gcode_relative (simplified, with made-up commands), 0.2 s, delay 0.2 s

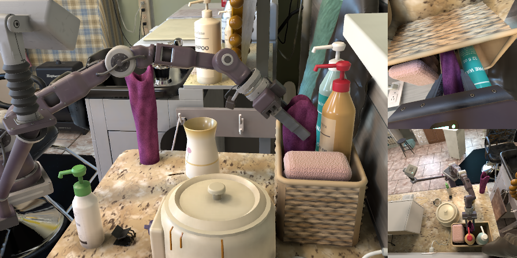R 730 -392 213, 53 -51 -68, 69 73 0, 42. Camera 30 -1035 645, 47 78 -41, 84 -54 -5

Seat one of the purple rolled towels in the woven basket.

G91 G1 X0.0 Y0.0 Z0.0 A0.0 B0.0 C0.0 S96.8
